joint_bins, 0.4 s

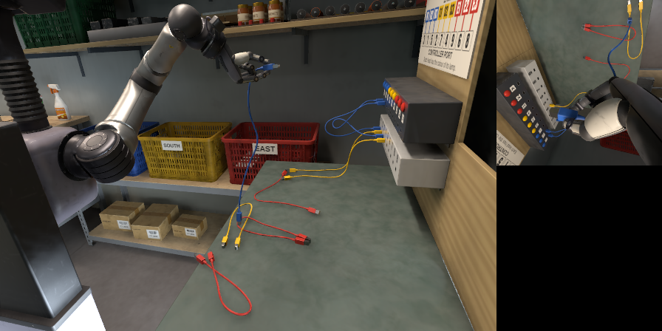R joints 116 -8 -131 117 91 -91 124, 250 -512 470, 50 -86 -4, 5 8 -100, 3, tips 12 28 104, 14 48 106, 6 38 53, -9 36 47. Torso joints 736. Base. Camera -449 -649 521, 89 25 -39, 24 -97 -7

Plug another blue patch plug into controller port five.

128 128 127 128 128 128 128 0 128 128 128 128 128 128 128 128 128 128 128 128 128 217 104 127
